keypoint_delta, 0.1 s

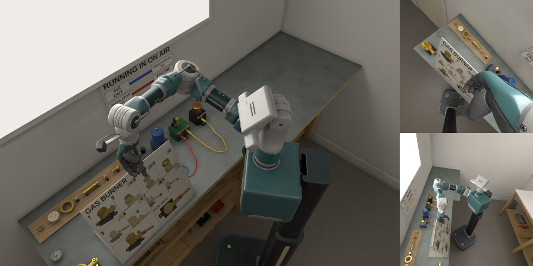R -225 853 542, 46 79 -41, -69 61 40, 40, tips 15 19 124, 21 74 126, 4 74 125, -12 75 122, -28 76 109. Base. Camera 1227, -2 77 64, 100 3 0

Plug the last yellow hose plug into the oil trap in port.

R523499477504498499498503502t500500500i500500500m500500500r500500500l500500500 B500500500
